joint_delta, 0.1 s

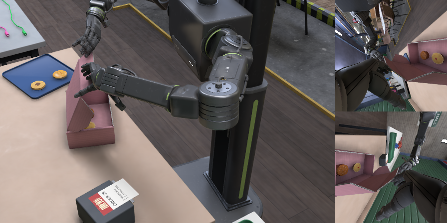R joints 49 78 -44 140 -97 34 122, 441 -148 240, 81 19 -56, -19 98 7, 79, tips 13 -6 105, 18 86 105, 3 84 105, -11 85 102, -23 84 88. L joints 108 59 -110 119 -36 24 62, 484 65 240, 67 -49 -55, 55 83 -7, 78, tips 13 6 104, 17 -84 105, 3 -84 105, -10 -85 102, -23 -82 89. Torso joints 653. Base. Camera 658 1143 986, -30 -72 -62, -93 38 0

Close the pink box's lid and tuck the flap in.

R447530481501544421462499t500500500i501499500m500500500r500500500l500500500 L432521529499545517458501t500500500i502499500m500500500r500500500l499498499 B500500500
